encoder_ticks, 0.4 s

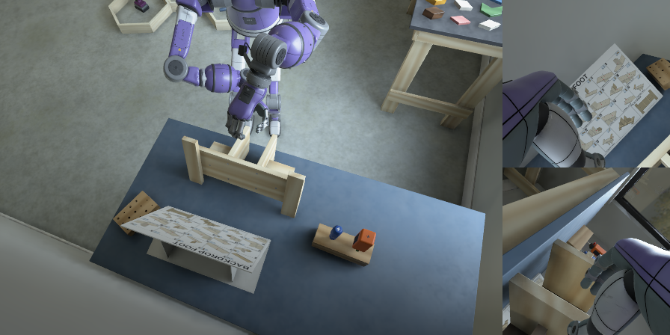R joints 98 16 -114 111 -34 -84 10, 523 58 92, 96 -27 5, 27 95 -12, 44, tips 15 17 124, 21 76 125, 4 76 125, -12 77 121. L joints 136 15 -61 46 75 -79 1, 705 76 404, 10 -5 -99, -87 48 -11, 44, tips 15 -17 124, 21 -76 125, 4 -76 125, -12 -77 121. Torso joints 346. Base. Camera 1184 223 1194, -40 -12 -91, -12 99 -8
3164,2231,752,3314,1663,1091,2161,44,15,17,124,21,76,125,4,76,125,-12,77,121,3596,2219,1358,2568,2903,1144,2057,44,15,-17,124,21,-76,125,4,-76,125,-12,-77,121,346,0,0,2048

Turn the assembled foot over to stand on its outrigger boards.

3175,2246,763,3290,1670,1131,2175,44,15,16,124,21,76,125,4,76,125,-12,77,121,3596,2218,1358,2567,2903,1144,2057,44,15,-17,125,21,-77,126,4,-76,125,-12,-77,121,346,0,0,2048
